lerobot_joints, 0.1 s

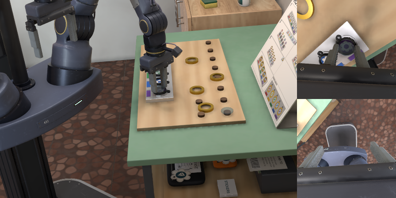R joints 79 -35 84 97 14 89 3, 335 -101 1133, 0 0 -100, 0 -100 0, 110. L joints -6 24 -16 122 -25 34 6, 369 257 851, 0 0 -100, -12 -99 0, 36. Torso joints 487. Camera 1263 -812 1583, -58 65 -49, 78 62 -9
{"right_j1.pos": 78.8, "right_j2.pos": -34.6, "right_j3.pos": 84.3, "right_j4.pos": 96.7, "right_j5.pos": 14.4, "right_j6.pos": 88.7, "right_j7.pos": 3.4, "right_grip.pos": 100, "left_j1.pos": -6.0, "left_j2.pos": 24.1, "left_j3.pos": -15.5, "left_j4.pos": 122.2, "left_j5.pos": -24.9, "left_j6.pos": 34.1, "left_j7.pos": 5.8, "left_grip.pos": 33, "t1.pos": 487.0}

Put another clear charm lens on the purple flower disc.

{"right_j1.pos": 78.8, "right_j2.pos": -34.6, "right_j3.pos": 84.3, "right_j4.pos": 96.7, "right_j5.pos": 14.4, "right_j6.pos": 88.7, "right_j7.pos": 3.4, "right_grip.pos": 100, "left_j1.pos": -6.0, "left_j2.pos": 24.0, "left_j3.pos": -15.5, "left_j4.pos": 122.2, "left_j5.pos": -24.9, "left_j6.pos": 34.1, "left_j7.pos": 5.7, "left_grip.pos": 44, "t1.pos": 487.0}
